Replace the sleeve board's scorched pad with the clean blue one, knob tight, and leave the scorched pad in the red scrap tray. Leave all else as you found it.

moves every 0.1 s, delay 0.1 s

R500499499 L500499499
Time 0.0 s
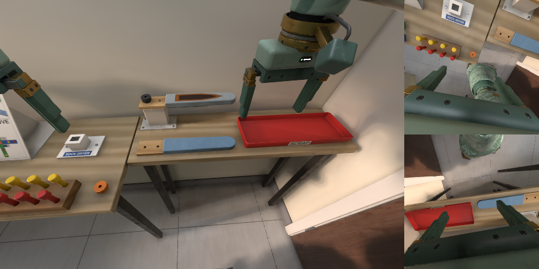C549 R532548310500600500401500485110e600511293 L421545292500600500599500515110e370506244

R500496499 L500496499
R500489498e500486495 L501489498e502485494
R500480498501500500500e500475490 L501480498501500500500e504474491
R501474497e499471489 L501473497e505469490
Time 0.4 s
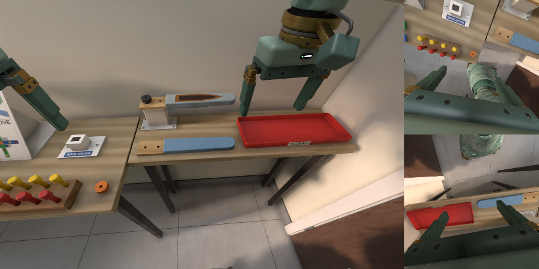C549 R532547311500600501401500485110e600508292 L421543293500600500599500515110e371504243

R501476498e499474491 L500475498e505472493
R500478501e498475492 L500478501e505473494
R500480501e498476493 L500481501e505475495
R500482500e498477493 L500482500e504477495
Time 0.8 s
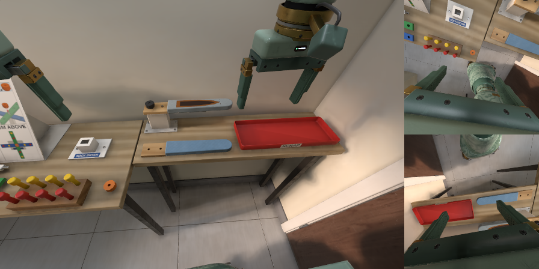C549 R531546316500600501401500485110e598507294 L421543298500600501599500515110e372501245

R500487500500500500500e499481495 L500487500e503480497
R500495501e499488497 L500494501499500500500e502487499
L500500501e501495500
hold
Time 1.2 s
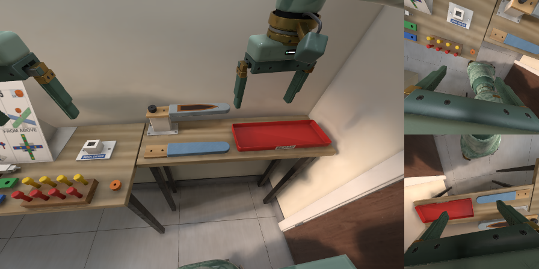C549 R531550319500600500401500485110e597507295 L420546301500600499599501515110e373502248

hold
R500498499500500500500
hold
B503501500
